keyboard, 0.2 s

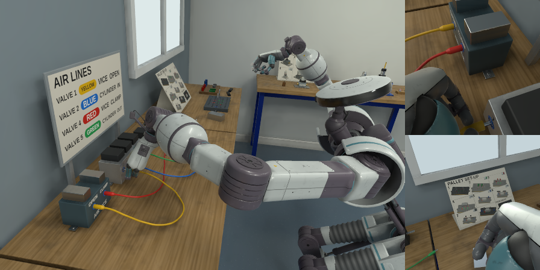R 326 326 1574, -46 79 -41, -68 -1 74, 8, tips 24 38 133, 26 78 135, 9 55 93. L -251 606 959, -32 83 46, 18 -42 89, 0, tips 26 -48 133, 27 -75 136, 9 -56 78. Base. Camera 657, 2 41 91, 100 -5 0

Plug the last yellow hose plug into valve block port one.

L> a1 thumb 1 -5 -3 index 1 4 -3
